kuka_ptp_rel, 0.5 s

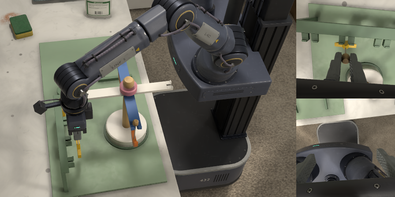R joints -46 -3 -1 105 -14 93 46, 263 -105 331, 0 0 -100, 0 -100 0, 110. L joints 0 41 -34 59 4 75 -25, 557 424 164, 1 0 -100, 2 -100 0, 14. Torso joints 455. Camera 556 1132 1216, -16 -60 -78, -98 18 7

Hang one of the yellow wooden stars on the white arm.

R: PTP_REL {A1 0.03, A2 0.05, A3 -0.03, A4 -0.04, A5 0.00, A6 -0.02, A7 -0.05}
L: PTP_REL {A1 -4.10, A2 -4.11, A3 -0.12, A4 -11.05, A5 -2.36, A6 15.78, A7 3.10}
L: GRIP(0.0)
